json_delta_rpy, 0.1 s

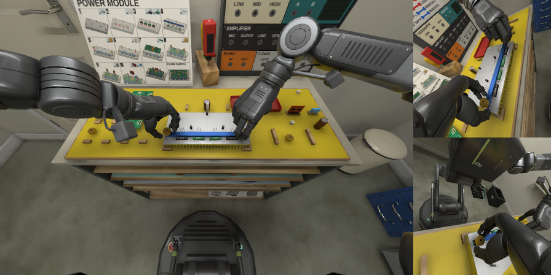R 416 -123 79, 0 0 -100, -71 70 0, 28, tips 15 26 124, 23 68 126, 6 69 126, -10 41 66, -21 39 60. L 416 119 78, 0 0 -100, -71 71 0, 29, tips 15 -25 124, 24 -69 126, 7 -69 125, -10 -40 66, -21 -39 60. Base. Head 0 45. Camera 179 0 410, 54 0 -84, 0 -100 0

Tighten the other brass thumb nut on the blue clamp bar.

{"right": {"rotation": {"roll": -0.2, "pitch": 0.0, "yaw": 7.2}}, "left": {"position": {"x": 0.4, "y": -0.4, "z": -0.1}, "rotation": {"roll": 0.0, "pitch": 0.1, "yaw": 6.8}}}
